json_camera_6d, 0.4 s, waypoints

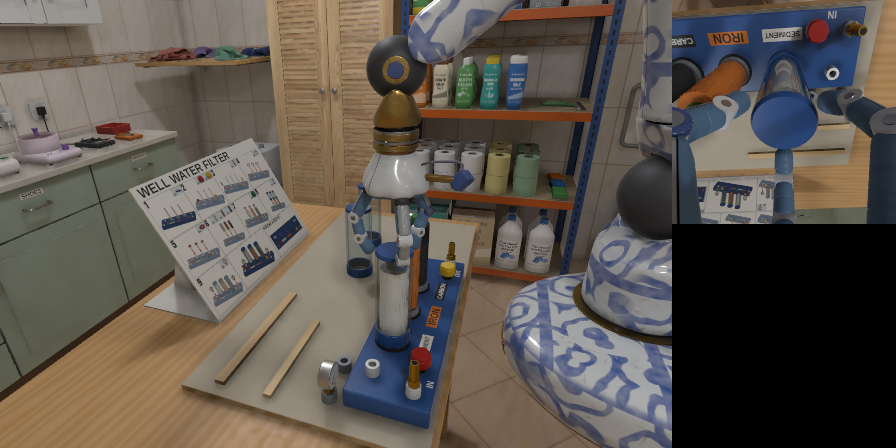R 86 37 623, 4 91 41, -82 27 -51, 62, tips 0 -39 146, 34 19 146, -34 19 146. Base. Camera 1308, -4 -91 -41
{"arm": {"position": [0.086, 0.037, 0.623], "rotation": [0.573, 0.312, -0.758, -0.819, 0.267, -0.508], "gripper": 0.062, "thumb": [0.000, -0.039, 0.146], "index": [0.034, 0.019, 0.146], "middle": [-0.034, 0.019, 0.146]}, "base": [0.000, 0.000, 0.000]}

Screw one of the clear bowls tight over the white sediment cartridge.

{"arm": {"position": [0.086, 0.037, 0.623], "rotation": [0.996, -0.010, -0.086, -0.075, 0.413, -0.908], "gripper": 0.062, "thumb": [0.000, -0.039, 0.146], "index": [0.034, 0.020, 0.146], "middle": [-0.033, 0.020, 0.146]}, "base": [0.000, 0.000, 0.000]}
